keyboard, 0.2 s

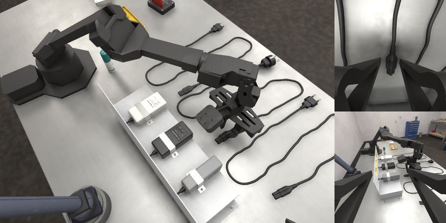R 105 352 -4, -42 36 83, 89 1 45, 66. L 117 608 262, -10 98 -17, 57 -8 -82, 34. Camera 633, -7 88 48, 100 8 0

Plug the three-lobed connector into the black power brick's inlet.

L> a2 f10 s5 i1 q1
